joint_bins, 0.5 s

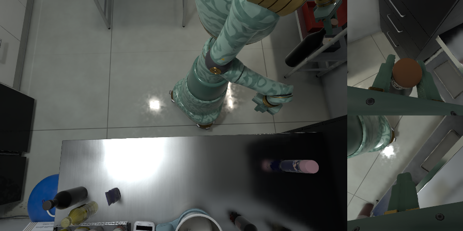R joints -13 0 1 87 25 -88 138, 246 -249 938, -1 -1 -100, 92 -40 0, 0. L joints 36 42 -85 110 8 -58 -90, 415 108 1132, 70 -31 -65, -40 -92 1, 32. Torso joints 682. Base. Camera -75 -604 1849, -6 22 -97, 96 28 0

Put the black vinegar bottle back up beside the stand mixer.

128 128 128 128 128 128 128 4 127 129 128 128 127 129 128 52 128 129 127 118
